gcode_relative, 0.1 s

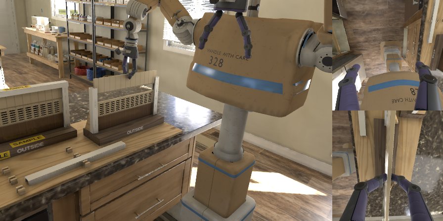R 135 -520 296, 1 -6 -100, 1 -100 6, 1, tips 0 -7 144, 0 11 145. L 276 65 524, 0 0 -100, 0 -100 0, 126, tips 0 75 146, 0 -74 147. Base. Camera 912 450 614, -69 -63 -37, -69 72 8

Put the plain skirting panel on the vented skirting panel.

T1 G91 G1 X0.3 Y-0.4 Z-11.0 A0.0 B0.0 C0.0 S0.0
T2 G91 G1 X0.4 Y-0.5 Z0.0
